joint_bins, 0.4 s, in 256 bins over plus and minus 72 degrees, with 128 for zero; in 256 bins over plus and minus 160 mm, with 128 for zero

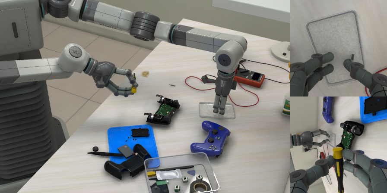R joints 104 -14 -106 88 27 -37 -109, 492 424 876, 34 80 -50, -15 -48 -86, 10, tips 0 -14 144, 12 13 146, -12 13 146. L joints 71 61 -21 39 -130 98 103, 595 736 774, -2 2 -100, -74 67 3, 16, tips 0 17 146, 12 -16 146, -12 -16 147. Torso joints 123. Camera 1587 58 1738, -74 28 -62, 35 94 1

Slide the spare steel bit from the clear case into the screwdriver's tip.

128 128 128 128 128 128 128 0 128 128 128 128 128 128 128 128 128 124 131 129 132 133 128 118 76 128 134 128 128 121 128 128 120 128 128
